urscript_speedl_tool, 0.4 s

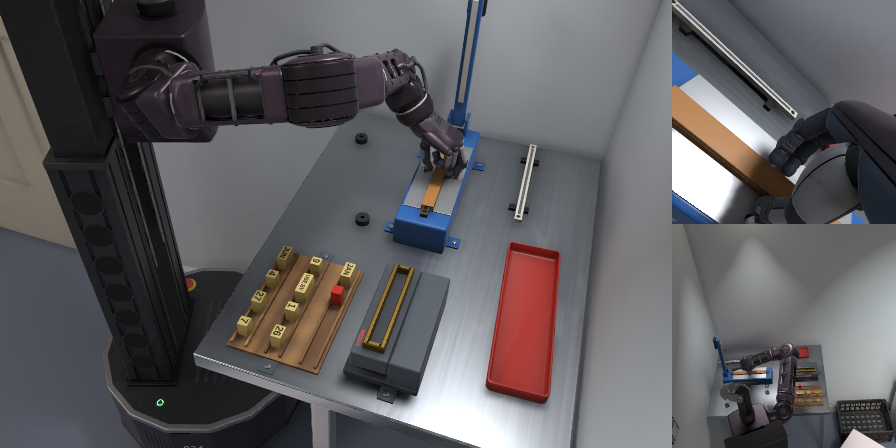R 185 699 890, 0 100 0, 94 0 -33, 25, tips 12 21 105, 20 58 105, 5 58 106, -8 34 56, -18 33 50. Base. Camera 778, 0 68 73, 100 0 0

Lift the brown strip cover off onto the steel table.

speedl(in_tool([0.000, -0.001, 0.010, 0.00, 0.00, 0.00]), a=5)
rq_move(247)
set_thumb([0.005, 0.028, -0.010])
set_index([-0.004, -0.010, -0.004])
set_middle([0.000, -0.011, -0.007])
set_ring([0.000, 0.000, -0.008])
set_little([-0.001, 0.000, -0.005])
set_base([0.000, 0.000, 0.000])
